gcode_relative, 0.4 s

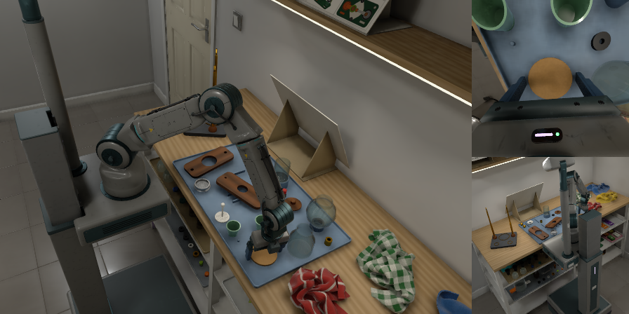R 380 -393 20, 4 17 -98, 98 -19 0, 102. Base. Camera -140 -964 1024, 43 65 -63, 86 -51 7

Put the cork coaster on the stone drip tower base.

G91 G1 X-0.1 Y0.0 Z0.3 A0.0 B0.0 C0.0 S86.3
